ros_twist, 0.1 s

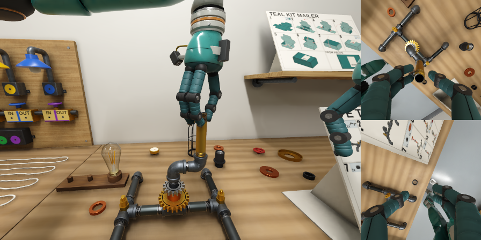R 416 -190 223, 0 0 -100, -75 -67 0, 47, tips 0 -32 145, 12 31 147, -12 31 146. L 471 47 251, -1 2 -100, 89 -46 -2, 29, tips 0 24 145, 12 -23 147, -12 -22 146. Base. Head 14 15. Camera 199 23 313, 94 24 -25, 25 -97 0

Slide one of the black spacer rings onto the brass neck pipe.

right_twist: {linear: {x: 0.000, y: 0.000, z: 0.000}, angular: {x: 0.00, y: 0.00, z: 0.00}}
right_gripper: {position: 0.046}
right_thumb: {thumb_x: 0.000, thumb_y: 0.000, thumb_z: 0.000}
right_index: {index_x: 0.000, index_y: 0.000, index_z: 0.000}
right_middle: {middle_x: 0.000, middle_y: 0.000, middle_z: 0.000}
left_twist: {linear: {x: 0.000, y: 0.000, z: 0.000}, angular: {x: 0.00, y: 0.00, z: 0.00}}
left_gripper: {position: 0.031}
left_thumb: {thumb_x: 0.000, thumb_y: 0.000, thumb_z: 0.000}
left_index: {index_x: 0.000, index_y: 0.000, index_z: 0.000}
left_middle: {middle_x: 0.000, middle_y: 0.015, middle_z: -0.001}
cmd_vel: {linear: {x: 0.000, y: 0.000}, angular: {z: 0.00}}
head: {pan: 0.00, tilt: 0.00}
